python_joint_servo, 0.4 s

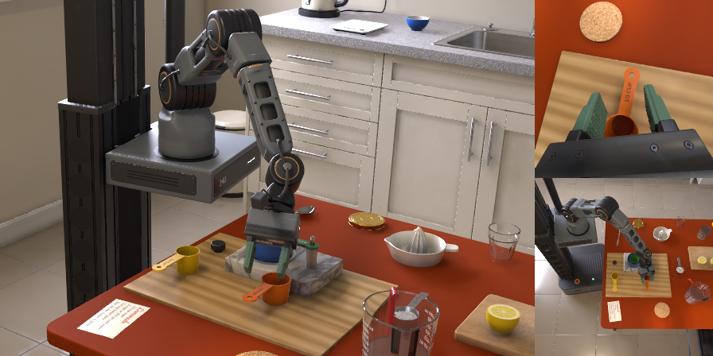R joints 42 49 89 -74 27 -78, 459 -464 94, 8 -66 -74, -98 -17 4, 52. Torso joints 469. Base. Camera 997 -1848 818, -34 87 -35, 93 38 4
arm.servo_j([0.725, 0.858, 1.553, -1.299, 0.476, -1.359])
arm.gripper.move(0.052)
torso.move(0.469)
base.move(0.000, 0.000, 0.000)

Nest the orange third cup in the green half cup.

arm.servo_j([0.698, 0.997, 1.379, -1.321, 0.727, -1.101])
base.move(0.000, 0.000, -0.001)
